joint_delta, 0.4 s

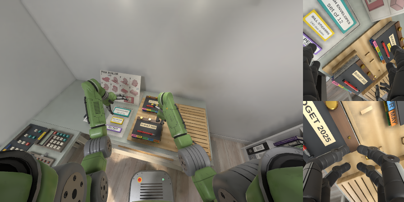R joints -16 -20 81 41 135 126 -171, 482 -88 148, 1 -1 -100, 79 -61 1, 12, tips 19 -14 146, 18 14 147, -18 13 146, -18 -14 146. L joints 15 2 50 69 145 143 -112, 569 240 236, 24 -28 -93, 59 -72 37, 126, tips 18 74 147, 18 -74 147, -18 -74 147, -18 74 147. Torso joints 796. Base. Camera 109 0 838, 63 -1 -77, -1 -100 0

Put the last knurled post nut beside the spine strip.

R555462489556493517665515t500492500i500508500m500509500r500493500 B500500500
